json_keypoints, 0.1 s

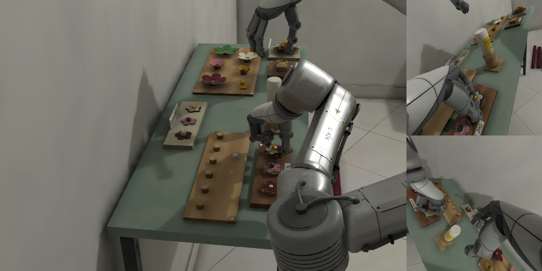R 496 -238 193, 0 0 -100, 92 39 0, 53, tips 13 16 134, 25 86 135, 6 85 136, -11 86 131. L 492 -62 29, -8 -8 -99, -74 67 0, 10, tips 17 -32 122, 18 -70 123, 7 -46 80, -11 -44 71. Camera 488 929 645, 14 -85 -51, -99 -13 -5
{"right": {"points": [495.6, -237.6, 313.2, 461.9, -252.0, 193.2, 529.4, -223.5, 193.2], "thumb": [12.9, 16.2, 134.3], "index": [25.1, 85.7, 135.3], "middle": [6.5, 85.5, 135.5], "ring": [-11.2, 86.2, 131.4]}, "left": {"points": [501.2, -52.2, 148.0, 480.8, -51.9, 28.8, 503.3, -72.2, 28.8], "thumb": [16.6, -31.9, 122.1], "index": [18.2, -70.3, 123.2], "middle": [7.1, -46.5, 79.8], "ring": [-10.8, -43.5, 70.5]}}

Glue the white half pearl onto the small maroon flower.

{"right": {"points": [495.5, -237.5, 313.2, 461.8, -251.9, 193.2, 529.3, -223.4, 193.2], "thumb": [12.4, 15.5, 134.3], "index": [25.0, 85.7, 135.3], "middle": [6.4, 85.6, 135.5], "ring": [-11.2, 85.6, 131.4]}, "left": {"points": [509.6, -51.1, 161.5, 489.8, -49.9, 42.2, 511.6, -70.6, 42.2], "thumb": [16.6, -32.5, 122.1], "index": [17.8, -69.6, 123.4], "middle": [7.0, -46.5, 79.9], "ring": [-10.8, -43.5, 71.2]}}
